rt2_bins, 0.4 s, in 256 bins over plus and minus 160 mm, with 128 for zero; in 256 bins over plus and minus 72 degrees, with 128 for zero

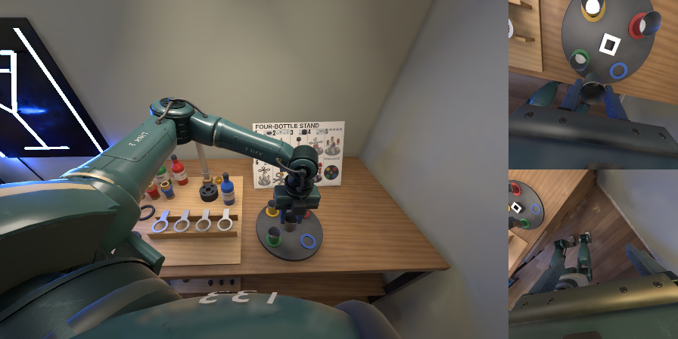R 310 -278 460, 0 0 -100, 0 -100 0, 110. L 410 94 157, -2 -1 -100, 52 -85 0, 39. Base. Head 30 40. Camera 103 42 594, 66 38 -64, 50 -87 0

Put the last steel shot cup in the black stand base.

0 128 128 128 128 128 128 0 157 85 95 128 128 128 175 128 128 128 128 128
